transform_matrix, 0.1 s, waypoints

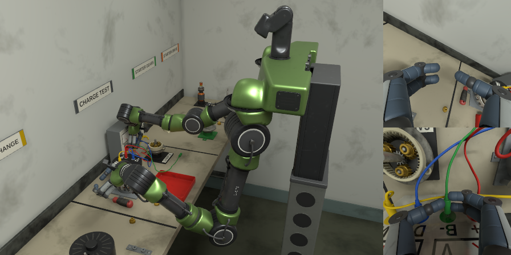R 746 -204 93, -2 0 -100, -8 100 1, 5, tips 0 -12 127, 12 10 130, -12 11 130. L 581 329 257, 84 8 -54, 27 -92 29, 25, tips 0 22 129, 12 -21 130, -12 -21 130. Base. Camera -99 1115 964, 33 -83 -44, -93 -37 -2
right matrix: -0.997 -0.079 -0.023 0.746 -0.079 0.997 0.005 -0.204 0.023 0.007 -1.000 0.093; gripper: 0.005; thumb: 0.000 -0.012 0.127; index: 0.012 0.010 0.130; middle: -0.012 0.011 0.130
left matrix: 0.469 0.270 0.841 0.581 0.388 -0.918 0.079 0.329 0.794 0.289 -0.535 0.257; gripper: 0.025; thumb: 0.000 0.022 0.129; index: 0.012 -0.021 0.130; middle: -0.012 -0.021 0.130
base: 0.000 0.000 0.000

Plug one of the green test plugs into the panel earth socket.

right matrix: -0.996 -0.089 -0.011 0.751 -0.089 0.996 -0.002 -0.204 0.011 -0.001 -1.000 0.094; gripper: 0.000; thumb: 0.000 -0.002 0.121; index: 0.012 0.002 0.126; middle: -0.012 0.001 0.125
left matrix: 0.475 0.273 0.836 0.582 0.388 -0.918 0.080 0.329 0.790 0.286 -0.542 0.257; gripper: 0.026; index: 0.012 -0.020 0.131
